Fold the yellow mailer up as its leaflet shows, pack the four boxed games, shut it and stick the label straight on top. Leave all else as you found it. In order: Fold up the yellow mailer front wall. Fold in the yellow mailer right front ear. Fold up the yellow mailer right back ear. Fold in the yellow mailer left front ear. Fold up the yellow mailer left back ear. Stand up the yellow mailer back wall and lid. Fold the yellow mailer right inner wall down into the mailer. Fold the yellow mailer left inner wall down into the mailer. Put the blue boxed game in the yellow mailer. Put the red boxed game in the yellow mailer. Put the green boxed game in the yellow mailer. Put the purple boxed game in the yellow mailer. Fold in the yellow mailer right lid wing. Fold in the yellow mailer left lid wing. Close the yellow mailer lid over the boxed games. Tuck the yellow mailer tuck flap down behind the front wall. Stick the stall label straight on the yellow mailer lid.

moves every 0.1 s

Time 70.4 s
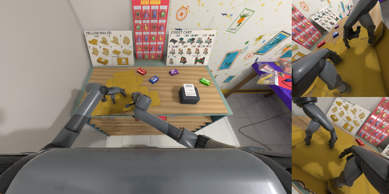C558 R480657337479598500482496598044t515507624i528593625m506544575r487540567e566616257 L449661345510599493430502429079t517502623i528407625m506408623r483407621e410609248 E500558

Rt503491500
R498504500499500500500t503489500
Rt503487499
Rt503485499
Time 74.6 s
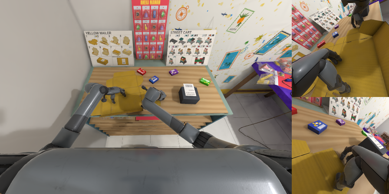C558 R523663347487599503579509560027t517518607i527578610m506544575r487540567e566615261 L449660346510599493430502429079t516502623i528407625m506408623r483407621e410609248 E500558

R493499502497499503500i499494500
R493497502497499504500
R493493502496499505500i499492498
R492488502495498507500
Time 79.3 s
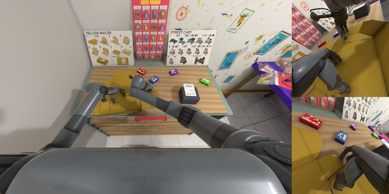C558 R498662365480598498580518558028t517517607i527580611m506544575r487540567e550601286 L449661346510599493430502429079t516503623i528407625m506409623r483407621e410609247 E500558

R493491501492498511500
R490487501490498513500i499489497
R486484500489498514500i499488496e507494508
R481483499490497514500i499486496e508490512
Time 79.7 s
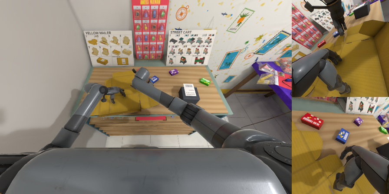C558 R496655365463592486575539554028t517517607i527579610m506544575r487540567e553600288 L448660346510599493430502428078t516503623i528407625m506411623r483407621e409609247 E500558

R477485497492495511500i499485495e505489512
R478487498494494507500i499496499e501488511
R481491499495494505500i500505501e496490509
R480494499495494505500i500507502
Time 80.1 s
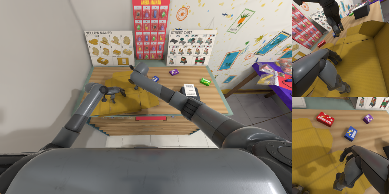C558 R488651363455586476566550556023t517517607i526569608m506544575r487540567e554595292 L449661346510599493430502429078t516502623i528407625m506409623r483406621e410609248 E500558

R478497499493493507500 L501512498
R476502499490492509500i500503501
R476507500488490511500
R478513500486489513500
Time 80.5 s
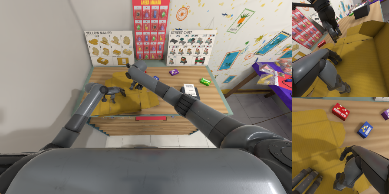C558 R476651360448573456548568555025t517517607i527575609m506544575r487540567e546591295 L449661346510599493430502429078t516502623i528407625m506410623r483406621e410609248 E500558

R483520501488491510500e471478511
R489523502492494506500e470476509
R496516503497497503500e480484504
R499505502e495496502 L500512497
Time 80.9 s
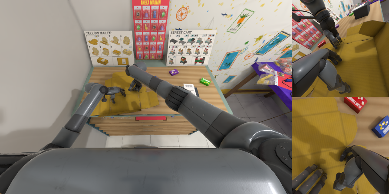C558 R472656360446564445538576552023t517517607i526571608m506544575r487540567e535582299 L449661346510599493430502429078t516503623i528407625m506410623r483407621e410609248 E500558

R500490501e514502504
R502475501500501499500i500505501e528505507
R509464502505503496500i500501500e539508504
R514461500510506493500e541510501
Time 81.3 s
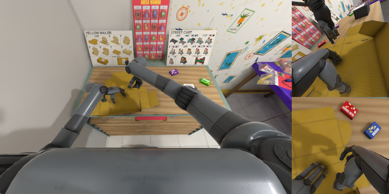C558 R473646360447567448541574554026t517517607i527576609m506544575r487540567e546584300 L449661345510599493430502429078t516503623i528407625m506410623r483407621e410609247 E500558

R514468499513500494500t500494504i500505504
R510481496515485498500t500489511i501511511
R507492495514474501500t500486515i501512515
R505498494513471502500t500488512i501512511
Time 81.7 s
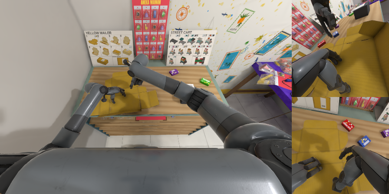C558 R479636358460581457527556578045t517505621i527588623m506544575r487540567e560587299 L449661346510599493430502429078t516502623i528407625m506410623r483406621e410609247 E500558

R505499494512470503500
R504499494512470503500t500498501
R504499494512470503500t500499500
R504499493512470503500
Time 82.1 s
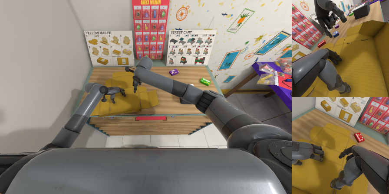C558 R481635355474587458491541591051t517501624i528593625m506544575r487540567e569588297 L449661346510599493430502429078t516503623i528407625m506410623r483406621e410609247 E500558

R504499493512470503500e522496497
R504499493512470503500
R505499493512470503500
R505499493512470504500
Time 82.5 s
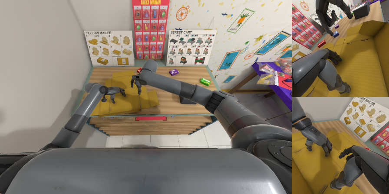C558 R484634351488595470444519581052t517500624i528593625m506544575r487540567e578586296 L449661346510599493430502429078t516502623i528407625m506410623r483406621e410609247 E500558

R505499492512470504500
R504499492512470503500
R504499493511473502500
R504499495509477502500
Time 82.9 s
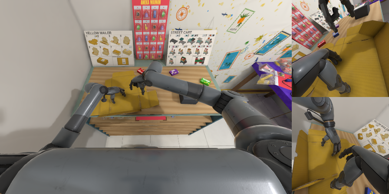C558 R486633347494599484415503553052t517500624i528593625m506544575r487540567e585584295 L449661346510599493430502429078t516503623i528407625m506410623r483406621e410609247 E500558

R503500497506484502500
R501501501502493501500
hold
hold
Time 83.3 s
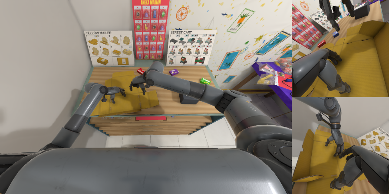C558 R487633346494599488410500544052t517500624i528593625m506544575r487540567e587583294 L449661346510599493430502429078t516502623i528407625m506410623r483406621e410609247 E500558

hold
R500501502
hold
R500502503
hold
R500502503
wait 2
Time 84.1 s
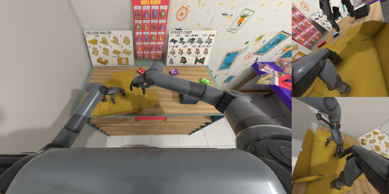C558 R487633347494599487410500544052t517500624i528593625m506544575r487540567e586583295 L449661346510599493430502429078t516503623i528407625m506410623r483406621e410609247 E500558

R501493504500505500500
R502486506499512499500t500502500i500499500
R505492509499521499500t500506496i499493494
R508503511499529499500t500510490i499489490
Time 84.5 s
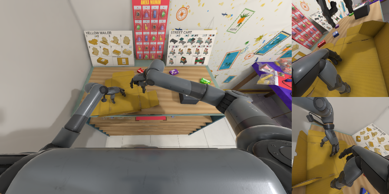C558 R488629349493599488420502559048t517502623i528590624m506544575r487540567e588583293 L449661346510599493430502429078t516502623i528407625m506410623r483406621e410609247 E500558

R508508511499533499500t500512485i499488485
R507509512499533499500t500511488i499490489
R507509512499533499500t500502500i500498499m500500499
R508508512499534499500t501509499i500492498m500500497r500500498
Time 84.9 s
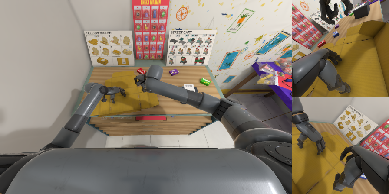C558 R492633353488599490458504590028t517516610i527577611m506544575r487540567e585591289 L449661346510599493430502429078t516503623i528407625m506410623r483406621e410609247 E500558

R508508512499534499500t500502497i500498498m500500499r500500501
R508509512499533499500t500500496i500499497m500500501r500500501e482511498
R508509512499533498500t500498497r500500501
R508508512499533498500t500499499m500500501
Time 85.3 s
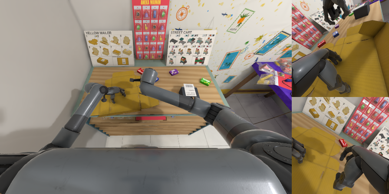C558 R495636358485599494507507600025t517517608i527575609m506544575r487540567e577597287 L449661346510599493430502429078t516503623i528407625m506410623r483406621e410609247 E500558

R507508512499533499500
R507508512499534499500
R507508512499534498500e471502504
R507511512499532498500e471499506
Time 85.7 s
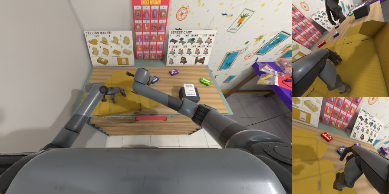C558 R499639362485599500555509583025t517517607i527575609m506544575r487540567e565599288 L449661346510599493430502429078t516502623i528407625m506410623r483406621e410609247 E500558

R507523511499528499500
R505536509499522499500
R503542506500513499500
R501541503
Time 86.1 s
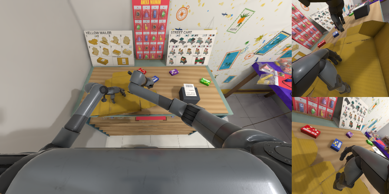C558 R501652365487599503579509561025t517517607i527575609m506544575r487540567e554600287 L449660346510599493430502429078t516502623i528407625m506410623r483406621e410609247 E500558

R501533501
R500523501
R500516502
R499512502
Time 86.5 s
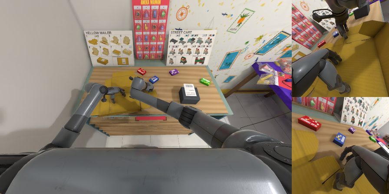C558 R501663365487599503579508560025t517517607i527575609m506544575r487540567e552601286 L449660346510599493430502429078t516502623i528407625m506410623r483406621e410609247 E500558

R496507501
R492503501
R491503501
R492502500
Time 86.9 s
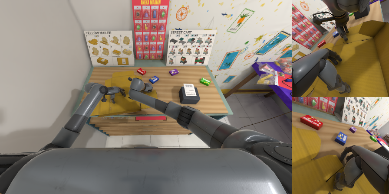C558 R499664365487599504579508560025t517517607i527575609m506544575r487540567e549601286 L449660346510599493430502429078t516502623i528407625m506410623r483406621e410609248 E500558

R493502500
R494503501
R495503501i500498500
hold
